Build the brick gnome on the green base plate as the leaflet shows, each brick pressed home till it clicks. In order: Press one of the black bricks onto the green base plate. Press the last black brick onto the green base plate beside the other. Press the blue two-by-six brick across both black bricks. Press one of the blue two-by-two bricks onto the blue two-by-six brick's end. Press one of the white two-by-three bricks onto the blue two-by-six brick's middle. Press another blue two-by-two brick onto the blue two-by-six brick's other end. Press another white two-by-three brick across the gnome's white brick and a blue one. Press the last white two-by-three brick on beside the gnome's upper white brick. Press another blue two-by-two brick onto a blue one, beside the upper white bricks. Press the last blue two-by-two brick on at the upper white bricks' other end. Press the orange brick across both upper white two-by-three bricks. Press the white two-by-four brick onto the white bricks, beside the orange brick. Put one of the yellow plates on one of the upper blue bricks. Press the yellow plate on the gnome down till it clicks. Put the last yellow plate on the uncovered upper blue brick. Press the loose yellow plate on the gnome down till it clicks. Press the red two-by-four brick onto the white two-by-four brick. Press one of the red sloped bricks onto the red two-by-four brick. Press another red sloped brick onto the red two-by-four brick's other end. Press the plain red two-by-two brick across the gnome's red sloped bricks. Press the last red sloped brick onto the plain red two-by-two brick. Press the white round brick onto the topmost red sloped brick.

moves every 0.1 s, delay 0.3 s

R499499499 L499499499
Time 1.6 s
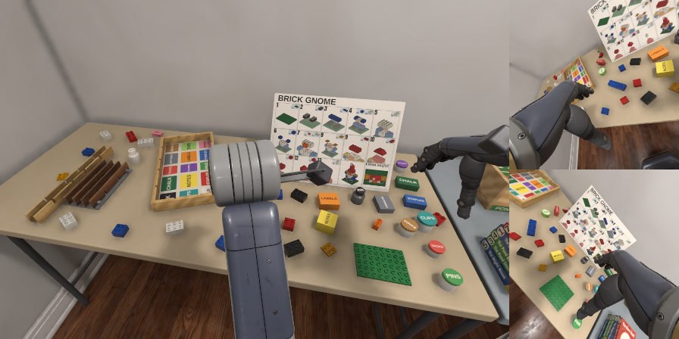C540 R587579334500600500484500599096t515488623i521606624m504606625r487607622l472604602e625577259 L498593330500600500516500401096t515512623i521394624m504394625r487393622l472396602e513596250

hold
Ri501500500r500489501l500498501
Ri502500500m501500500r500458494l502476507
Ri502500500m502500500r502437467l506446496
Rm502500500r503451448l507440468
Rl505463455
Rl501490466
Rl500500486
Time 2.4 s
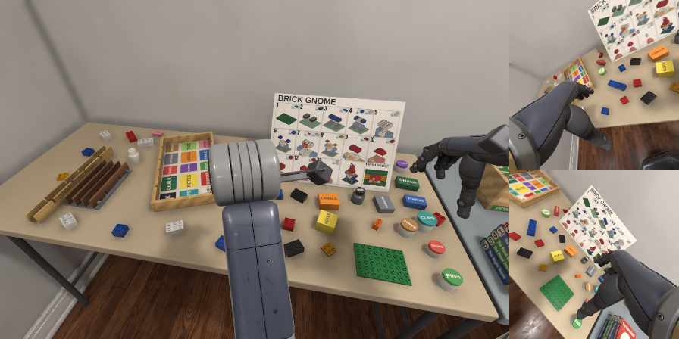C540 R587579334500600500484500599096t515488623i523605624m505606625r488561612l474575609e625577259 L498593330500600500516500401096t515512623i521394624m504394625r487393622l472396602e513596250

Rt500501500i500498501m500499500r500500495l500501494
R499506498t500509501i500488501m500491500
R499517498t500511501i500486501m500488500
R499530499t500514501i501489500m500488500
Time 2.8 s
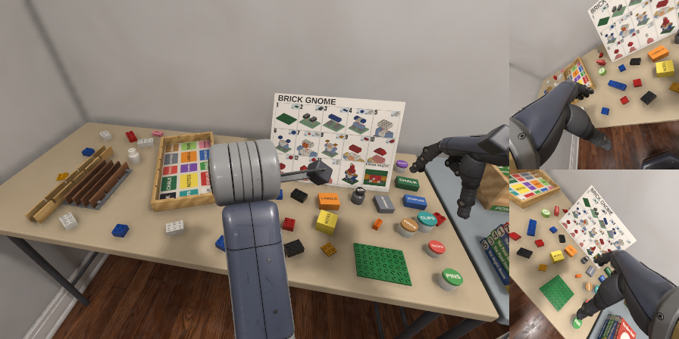C540 R587579334500600500484500599096t515488623i523606624m506606625r490540571l478538563e625577259 L498593330500600500516500401096t515512623i521394624m504394625r487393622l472396602e513596250

R499541499t500512500i501490500m500488500
R499548499t500512500i500489500m500488500e487535481
R499550499t500512500i500489500m500488500e484535480
R499547499t500505500i500496500m500495500e483533480
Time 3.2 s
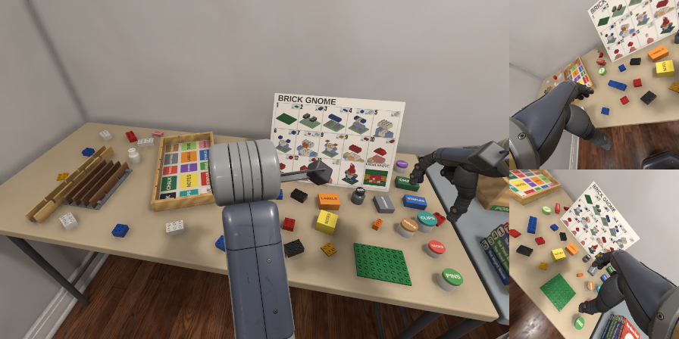C540 R587586334500600500484500599078t515500624i523591626m506595625r490540566l479539560e623583257 L498593330500600500516500401096t515512623i521394624m504394625r487393622l472396602e513596251

R499543499t500503500i500497500m500495500
R499534499t500499500m500499500
R499525498t500508499i499494499m500495499r500501498l500500498
R500515498t500502500i500499500m500499500r500501500l501500500
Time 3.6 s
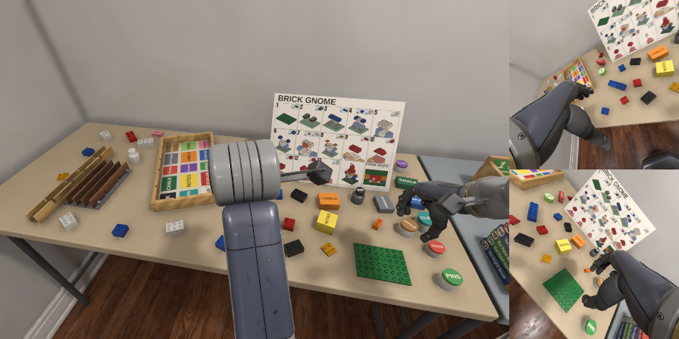C540 R587608334500600500484500599052t515513624i524579626m506581625r490540566l479539560e617599248 L498593330500600500516500401096t515512623i521394624m504394625r487393622l472396602e513596251

R500505499t500507499i500497499m500496499r500500499l500500499
Rt500498500i500502500m500501500r500500501l500500501
Ri500502500
R499499499
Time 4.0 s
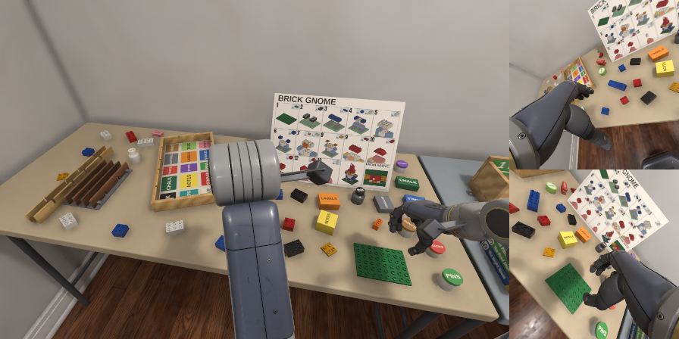C540 R587620334500600500484500599044t515517624i523576625m506577625r490541565l479539559e611607244 L498593330500600500516500401096t515512623i521394624m504394625r487393622l472396602e513596251

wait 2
R499498498
hold
R499499498
hold
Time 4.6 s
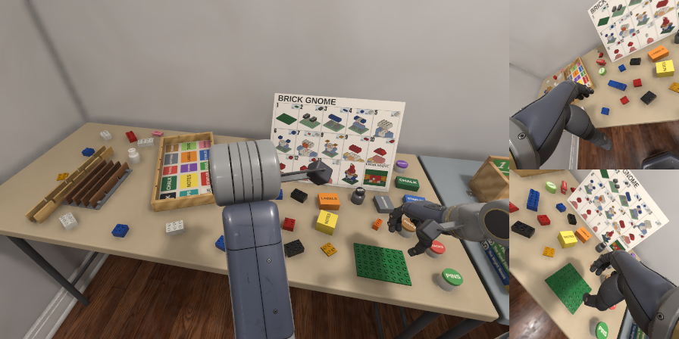C540 R587620334500600500484500599047t515516624i523578625m506578625r490540566l479539560e611607244 L498593330500600500516500401096t515512623i521394624m504394625r487393622l472396602e513596251

hold
R499498499
R499495499e501494500 L499496499e500496500
R499489499e501488499 L499490499e500490500
R499483499e500483499 L499483498e500484500
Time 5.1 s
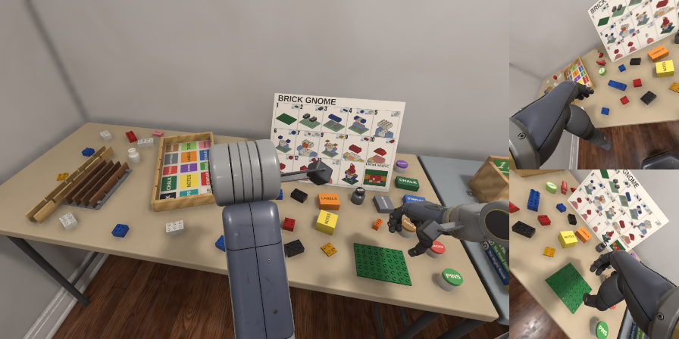C540 R587620334500600500484500599047t515516624i523578625m506578625r490540566l479539560e611607243 L498593330500600500516500401096t515512623i521394624m504394625r487393622l472396602e513596251

R499477499e501479501 L499477498e500479501
R499473499e502476502 L499473499e501475502
R499474499e501477502 L499474499e501475502
R499477499e500479500 L499477499e500478500
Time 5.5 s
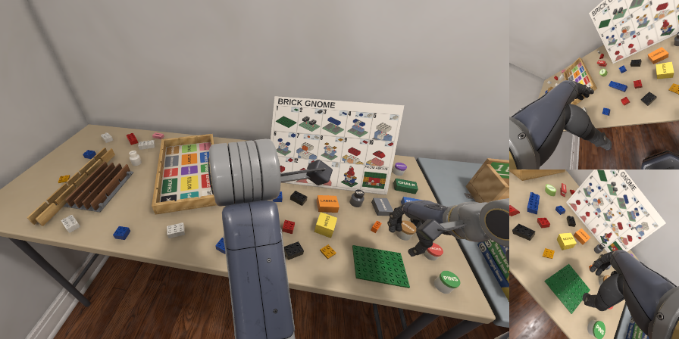C540 R587620334500600500484500599047t515516624i523578625m506578625r490540566l479539560e611606243 L498593330500600500516500401096t515512623i521394624m504394625r487393622l472396602e513596250

R499477499e500479500 L499478499e500478500
R499477499e500478500 L499478499e500479500
R499477499e501478500 L499477499e500478500
R499479499e500479500 L499478499e500479500
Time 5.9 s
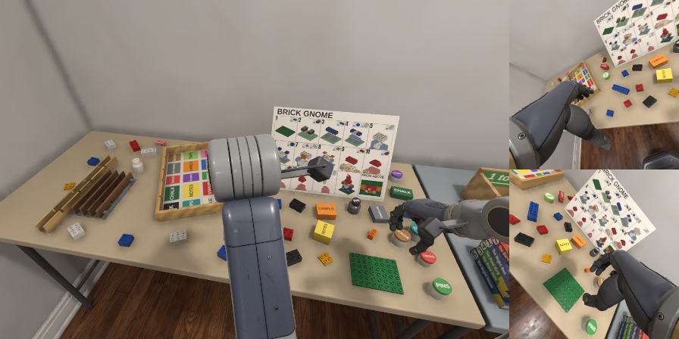C540 R587618334500600500484500599047t515516624i523578625m506578625r490540566l479539560e612606244 L498592330500600500516500401096t515512623i521394624m504394625r487393622l472396602e513595251

R499479499e500480500 L499479499e500479499
R500479499e500480500 L499480498e500480499
R500479499e500480500 L500480498e500480499
R499479499e500480500 L499480499e500480500
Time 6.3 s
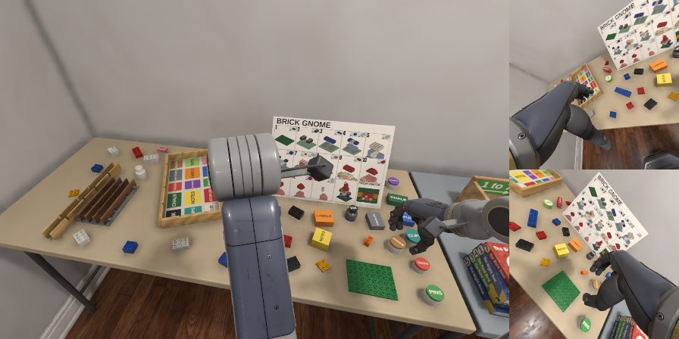C540 R587618334500600500484500599047t515516624i523578625m506578625r490540566l479539560e612605244 L498591330500600500516500401096t515512623i521394624m504394625r487393622l472396602e513595251

R499482499e498482498 L499482499e499482499
R499488499e497486497 L499488499e498487498
hold
L499499498
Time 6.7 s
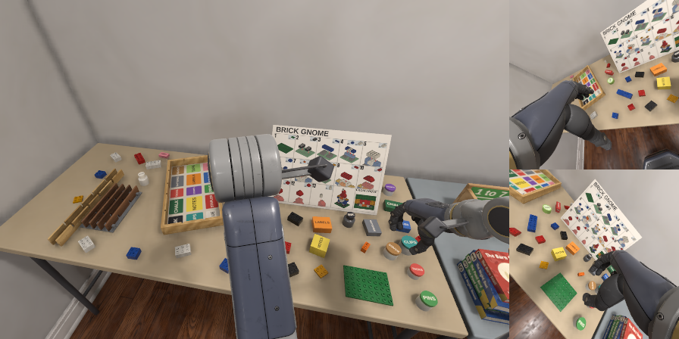C540 R587618334500600500484500599047t515516624i523578625m506578625r490540566l479539560e612605244 L498592330500600500516500401096t515512623i521394624m504394625r487393622l472396602e513595251

hold
hold
hold
B500501500
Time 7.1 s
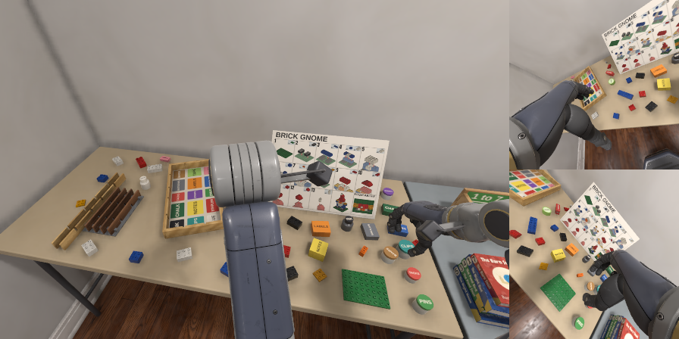C540 R587620334500600500484500599047t515516624i523578625m506578625r490540566l479539560e611607243 L498594330500600500516500401096t515512623i521394624m504394625r487393622l472396602e513596250

B504506497
B511515492
B519526487
B525536483
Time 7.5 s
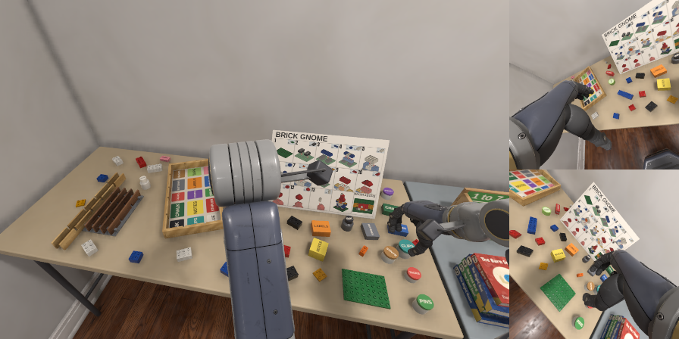C540 R587620334500600500484500599047t515516624i523578625m506578625r490540566l479539560e611606243 L498593329500600500516500401096t515512623i521394624m504394625r487393622l472396602e512596250

B531543480
B535548477
B536550476
B535549476
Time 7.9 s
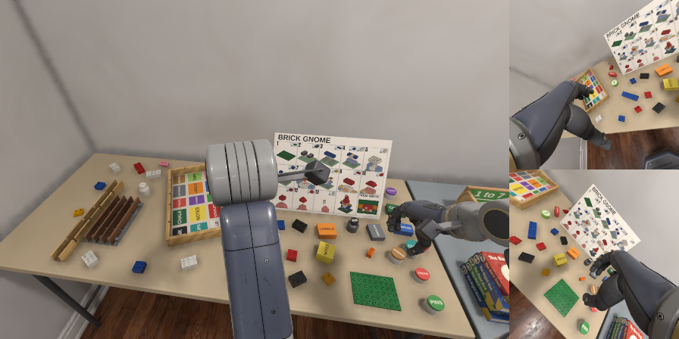C540 R586620334500600500484500599047t515516624i523578625m506578625r490540566l479539560e612606244 L497593330500600500516500401096t515512623i521394624m504394625r487393622l472396602e514596250

B533546477
B530541479
B525534483
B518525488
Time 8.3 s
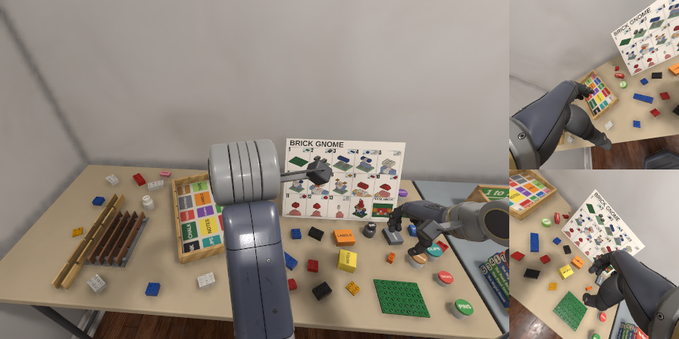C540 R587620334500600500484500599047t515516624i523578625m506578625r490540566l479539560e614606243 L498593330500600500516500401096t515512623i521394624m504394625r487393622l472396602e516596249

R501499498 B510515493
B504507497
B504509496
B508519491
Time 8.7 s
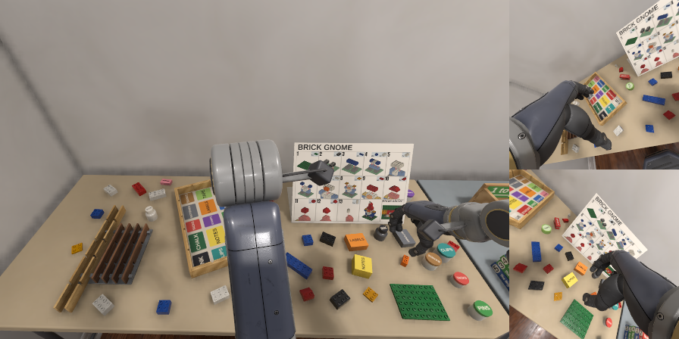C540 R588620333500600500484500599047t515516624i523578625m506578625r490540566l479539560e614606242 L499593329500600500516500401096t515512623i521394624m504394625r487393622l472396602e515596249

B515532485
B521543481
B525551478
B526555475
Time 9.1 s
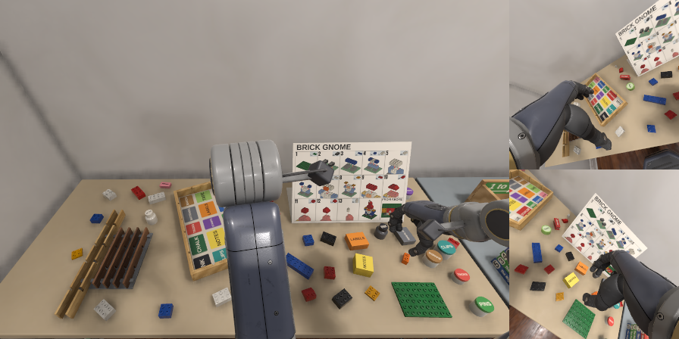C540 R586620334499600500484500599047t515516624i523578625m506578625r490540566l479539560e609606245 L497593330499600500516500401096t515512623i521394624m504394625r487393622l472396602e511596251

B527556474
B526554475
B524549477
B521543480
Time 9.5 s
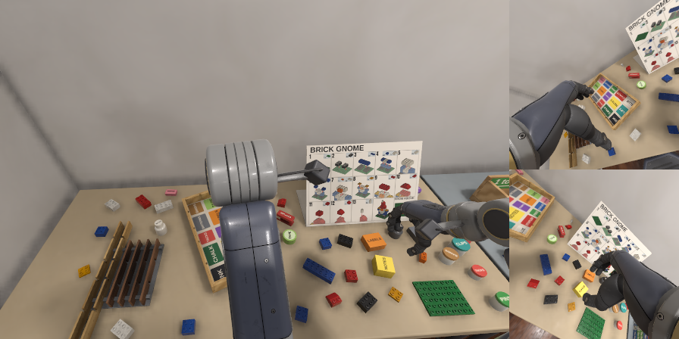C540 R587620334500600500484500599047t515516624i523578625m506578625r490540566l479539560e615606244 L498593330500600500516500401096t515512623i521394624m504394625r487393622l472396602e516596250

B517535484
B512524489
B506512494
hold
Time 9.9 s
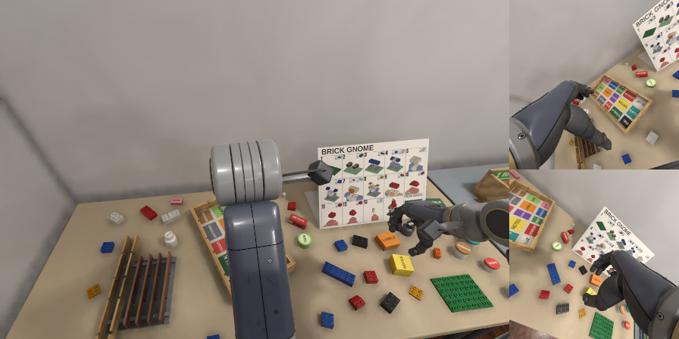C540 R587620334500600500484500599047t515516624i523578625m506578625r490540566l479539560e614606243 L499593329500600500516500401096t515512623i521394624m504394625r487393622l472396602e515596250

hold
hold
hold
hold
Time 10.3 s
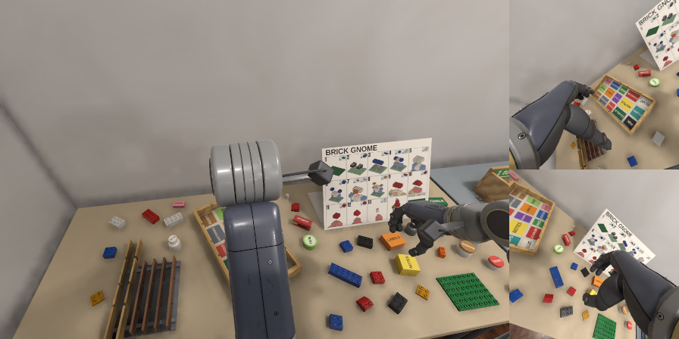C540 R587620333500600500484500599047t515516624i523578625m506578625r490540566l479539560e612606243 L499593329500600500516500401096t515512623i521394624m504394625r487393622l472396602e513596250

hold
hold
hold
R500501500 L500499498
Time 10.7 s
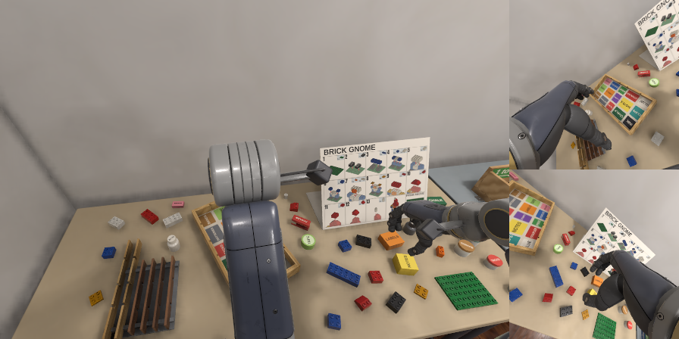C540 R587620334500600500484500599047t515516624i523578625m506578625r490540566l479539560e611606243 L498593330500600500516500401096t515512623i521394624m504394625r487393622l472396602e513596250

R500508507500502500500
R501518515500504500500
R504528524501506500500
R507536529501509500500
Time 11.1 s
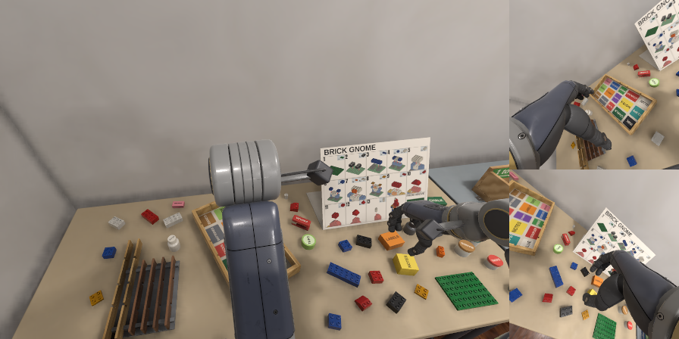C540 R587621335500600500484500599047t515516624i523578625m506578625r490540566l479539560e611606244 L498593329500600500516500401096t515512623i521394624m504394625r487393622l472396602e512596251

R508539532500511499500e491511517
R508539532500513499500e492509519
R508539532501513499500
R507539533501513500500
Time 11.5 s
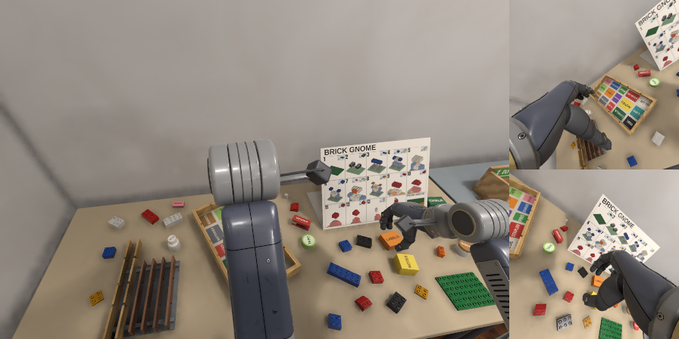C540 R589634346499600500495500600047t515516624i523578625m506578625r490540566l479539560e608611248 L498593330500600500516500401096t515512623i521394624m504394625r487393622l472396602e513596250

R507539533501513500500
R507540532501513499500
R507539529501511499500e491502525
R506536525501509500500
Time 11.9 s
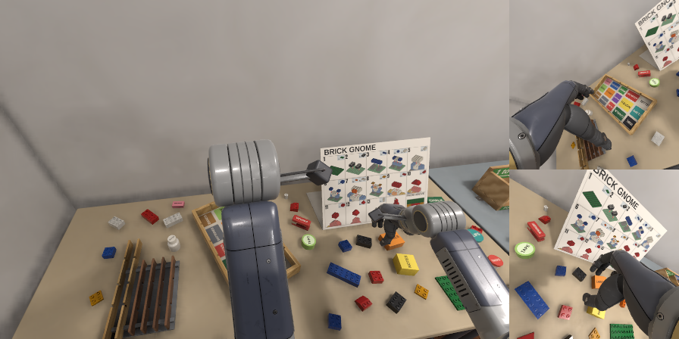C540 R593652360499600499514501599047t515516624i523578625m506578625r490540566l479539560e603615257 L498593329500600500516500401096t515512623i521394624m504394625r487393622l472396602e513596250

R505529518501507499500
R503522511501504499500
R501514505
R500507500501501500500
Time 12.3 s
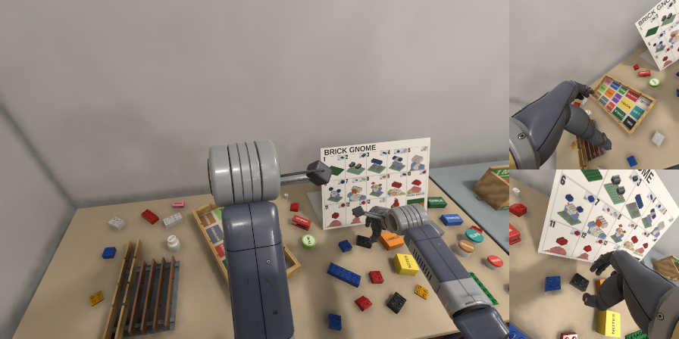C540 R596669372500600499529501596047t515516624i523578625m506578625r490540566l479539560e599616268 L498593329500600500516500401096t515512623i521394624m504394625r487393622l472396602e513596250

hold
R500499499
hold
hold
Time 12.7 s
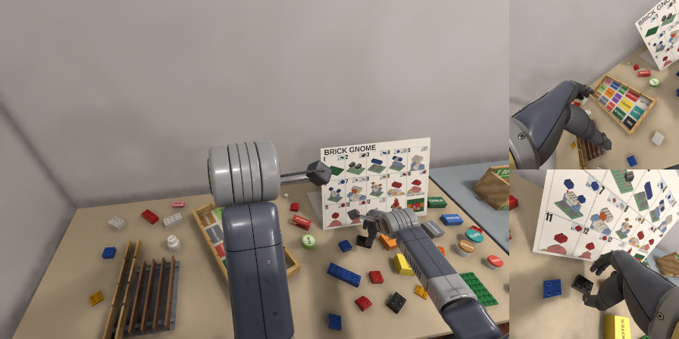C540 R596675374500600500532500595047t515516624i523578625m506578625r490540566l479539560e597617271 L498593329500600500516500401096t515512623i521394624m504394625r487393622l472396602e513596250

hold
R499508500
R498517501
R498519500
R499516499
R499509499
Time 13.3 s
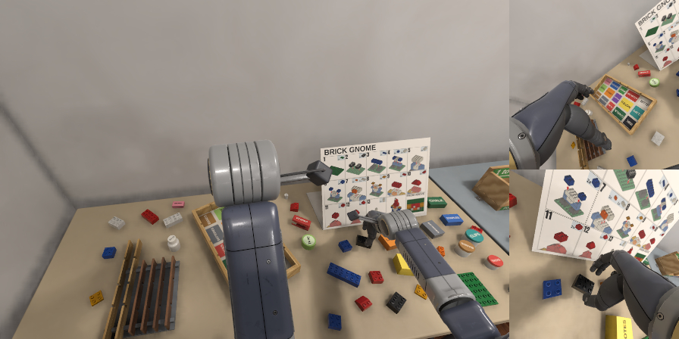C540 R596677375500600500532500595047t515516624i523578625m506578625r490540566l479539560e596618271 L498593329500600500516500401096t515512623i521394624m504394625r487393622l472396602e513596250

R499502499
hold
hold
Rt500505500i500495500m500496500
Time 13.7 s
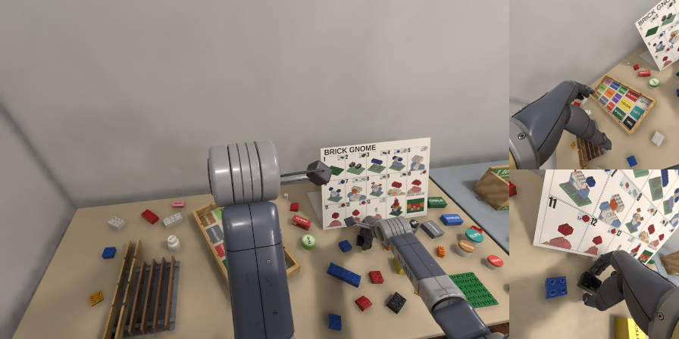C540 R596683375500600500532500595047t515516624i523578625m506578625r490540566l479539560e594619272 L498593329500600500516500401096t515512623i521394624m504394625r487393622l472396602e513596250

hold
Ri500495500m500496500
Rt500504500i500495500m500496500
Ri500496500m500496500
Rt500503500i500496500m500496500
Rt500503500i500496500m500496500
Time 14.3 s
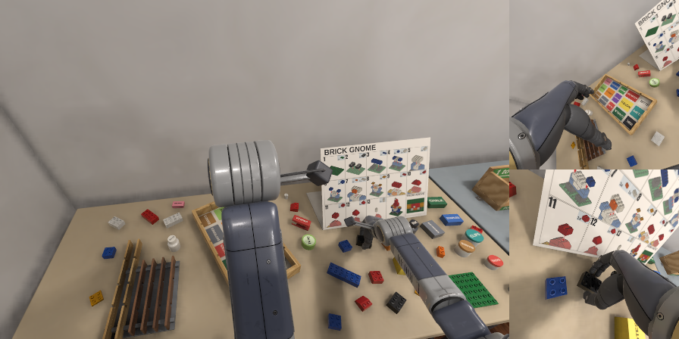C540 R596683375500600500532500595039t515520624i523573625m506574625r490540566l479539560e594619272 L498593329500600500516500401096t515512623i521394624m504394625r487393622l472396602e513596250

Rt500503500i500496500m500496500
Rt500499500i500501500m500496500
Ri500501500m500499500
Rt500507499i500496499m500499499r500500499l500500499
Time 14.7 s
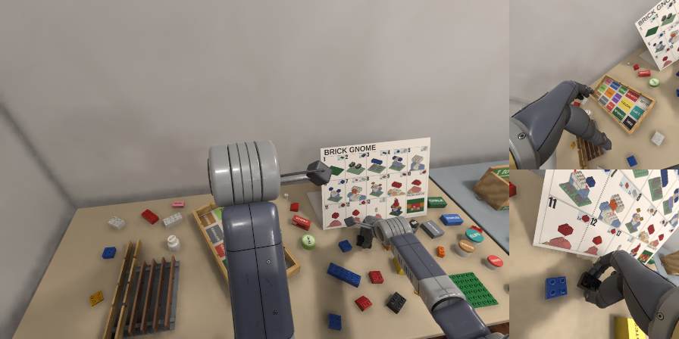C540 R596683375500600500532500595031t515523624i524568625m506569625r490540566l479539560e594619272 L498593329500600500516500401096t515512623i521394624m504394625r487393622l472396602e513596250

Rt501515497i499492498m500496498r500500497l501500497
Rt501519496i499491498m500493498
Rt501517496m500493498r500500497l501501497
Ri499491498m500492498r500500497l501500497
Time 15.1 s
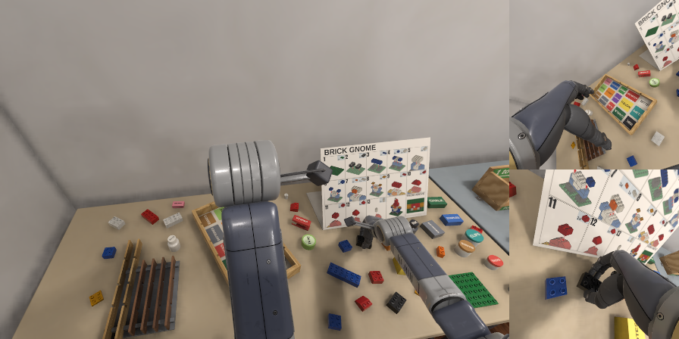C540 R596683375500600500532500595030t515523624i524567625m506567625r490540566l478539560e594619272 L498593329500600500516500401096t515512623i521394624m504394625r487393622l472396602e513596250

Rr500500497l500500498
Rt502516496r500500497l500500498
hold
Rr500501497l500501498
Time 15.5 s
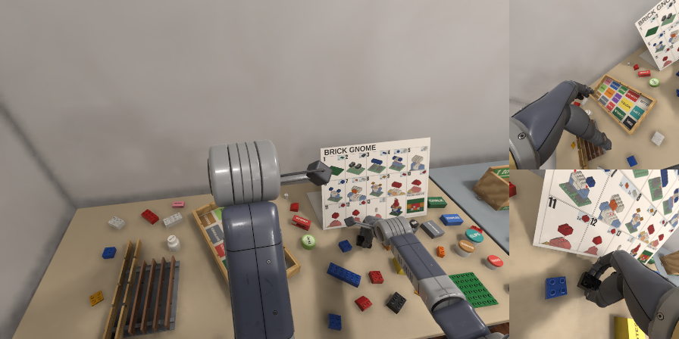C540 R596683375500600500532500595027t515525624i524567625m506567625r490540562l479540556e594619272 L498593329500600500516500401096t515512623i521394624m504394625r487393622l472396602e513596250

hold
R500493499
R500482498500501500500r499501498l500501498e507496499
R504472496500503500500e509495497
R509468493500506500500e507496495
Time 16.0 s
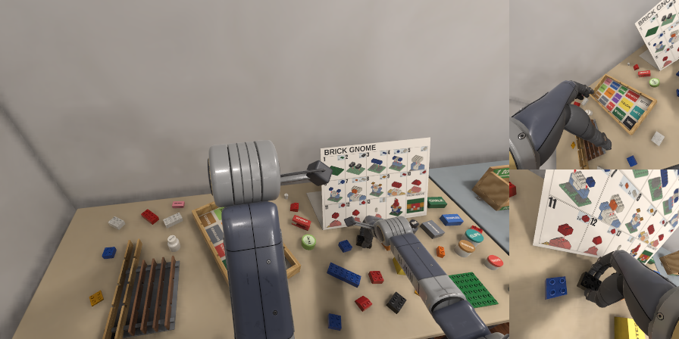C540 R596683375500600500532500595027t515525624i524566625m506567625r491541558l479540553e594619272 L498593329500600500516500401096t515512623i521394624m504394625r487393622l472396602e513596250

R516470490500509500500e506497493
R523474485500511500500e506498490
R530479480500513500500e505500487
R538484476500516500500e504501485
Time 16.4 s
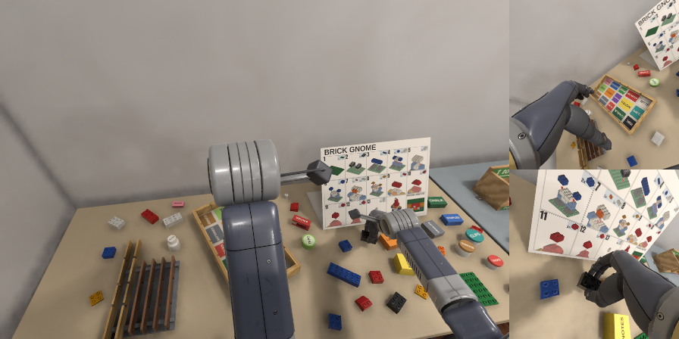C540 R598673374500600500536500593027t515525624i524566625m506567625r490542556l478541551e597617270 L498593329500600500516500401096t515512623i521394624m504394625r487393622l472396602e513596250

R541490475500518500500e503501486
R541495474500518500500e502501488
R540498475500518500500
R540499475500519500500
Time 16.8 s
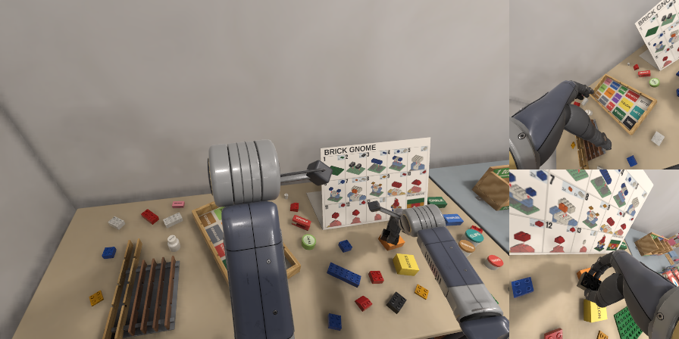C540 R611664366500600500554500584027t515525624i524566625m506567625r490542556l478541551e599618264 L498593329500600500516500401096t515512623i521394624m504394625r487393622l472396602e513596250

R539499475499519500500
R539499475499518500500
R540500475500518499500e505496496
R542501474500519499500e507494497
